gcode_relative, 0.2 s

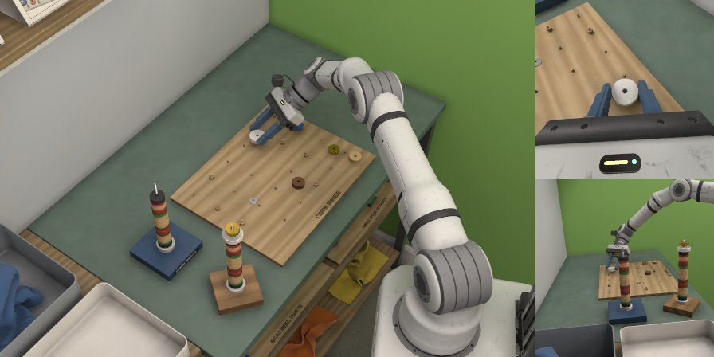R 522 -534 843, 63 43 -64, 57 -82 1, 41. Base. Camera 242 740 2175, 13 -64 -76, -98 -20 0

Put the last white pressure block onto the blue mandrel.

G91 G1 X5.6 Y19.2 Z25.5 A0.0 B0.0 C0.0 S1.4
